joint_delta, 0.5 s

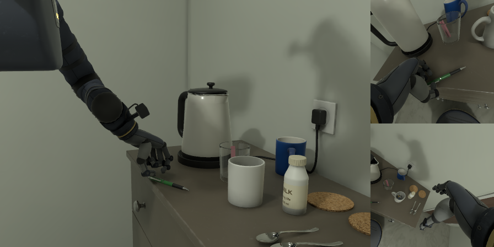R joints 6 135 32 129 -63 61 -124, 385 -214 1461, 0 0 -100, 100 0 0, 96, tips 15 -12 123, 21 106 124, 4 106 125, -13 107 122, -28 104 102. L joints 31 33 -90 121 -9 -94 122, 355 69 966, 12 -23 -97, -88 -48 0, 11, tips 17 -29 106, 18 -65 108, 7 -44 74, -10 -41 66, -21 -39 59. Torso joints 925. Camera 107 -774 1277, 35 92 -19, 93 -36 0

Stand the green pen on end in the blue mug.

R498500499499499499500500 L487494492459484532515500t500500500i500501500m500500500l500500500
